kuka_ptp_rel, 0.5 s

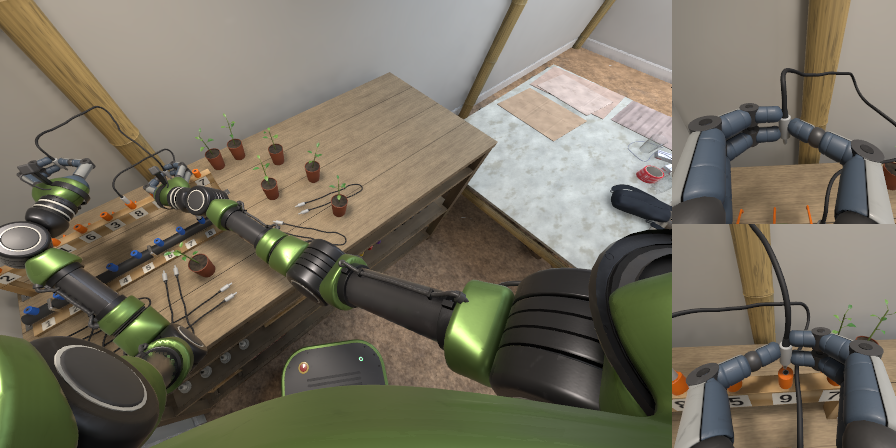R joints -48 46 45 57 -22 34, 673 416 1046, 88 43 -17, 45 -89 10, 6, tips 0 -11 128, 12 12 130, -12 12 130. L joints 47 16 109 68 -68 35, 618 586 1164, 89 46 0, 46 -88 -11, 5, tips 0 12 128, 12 -10 131, -12 -10 130. Torso joints 618. Base. Camera 101 -6 1608, 50 -7 -86, -13 -99 0

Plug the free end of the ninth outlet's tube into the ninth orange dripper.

R: PTP_REL {A1 -0.15, A2 0.09, A3 0.02, A4 -0.44, A5 0.06, A6 0.47}
R: GRIP(0.0)
L: PTP_REL {A1 -0.04, A2 -0.04, A3 0.16, A4 -0.08, A5 -0.01, A6 0.13}
L: GRIP(0.0)
